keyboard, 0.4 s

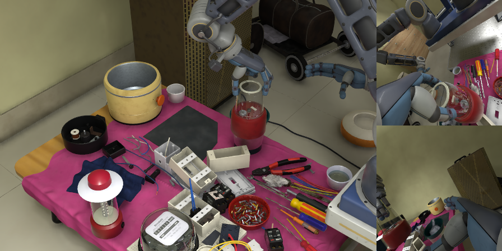R 335 813 1155, -86 14 -49, -50 -6 86, 81, tips 13 -28 92, 18 107 93, 3 107 94, -11 108 90. L 130 750 1042, 0 100 0, -100 0 -9, 56, tips 12 -7 105, 19 -75 106, 5 -75 105, -8 -37 47. Camera 1300, -2 63 77, 100 2 0

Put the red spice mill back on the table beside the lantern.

R> d8 r1 w4 L> a49 f1 s19 q16 x15
